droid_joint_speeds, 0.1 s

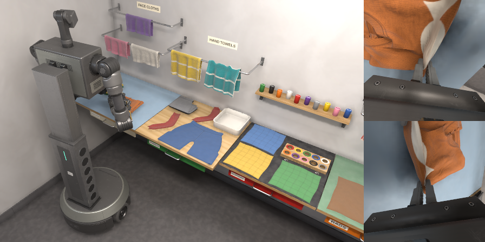R joints -4 14 -49 106 39 -60 -78, 410 -121 810, 58 7 -82, 82 -3 57, 8. L joints 12 -3 -39 86 -17 -91 -33, 424 9 802, 14 0 -99, -99 -2 -14, 8. Torso joints 881. Base. Camera -1122 -1258 2112, 73 32 -60, 42 -91 3

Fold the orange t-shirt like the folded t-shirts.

[0.15, -0.06, 0.27, 0.16, -0.34, -0.68, 0.07, 0.93, 0.10, 0.28, -0.45, 0.39, 0.08, 0.08, 0.26, 0.94, 0.001, 0.000, 0.000, 0.00]
